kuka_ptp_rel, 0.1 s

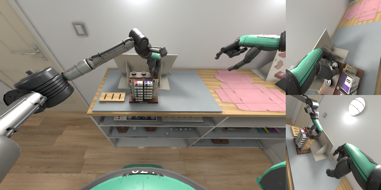R joints 24 102 -17 107 136 -42 -41, 474 -345 341, 28 22 -94, 72 60 35, 35, tips 15 12 124, 15 81 125, 7 44 74, -10 40 66, -21 39 60. L joints 79 16 -70 79 61 -68 21, 569 -61 227, 1 0 -100, -78 63 -1, 17, tips 18 -31 124, 24 -64 125, 5 -62 125, -10 -40 59, -21 -41 54. Torso joints 337. Base. Head 0 45. Camera 100 0 543, 68 0 -74, 0 -100 0

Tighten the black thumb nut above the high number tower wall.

R: PTP_REL {A1 0.04, A2 0.02, A3 -0.05, A4 0.01, A5 0.03, A6 0.01, A7 -0.02}
R: GRIP(35.3)
L: PTP_REL {A1 -0.22, A2 -0.25, A3 0.82, A4 -1.56, A5 3.18, A6 0.33, A7 -6.53}
L: GRIP(1.9)
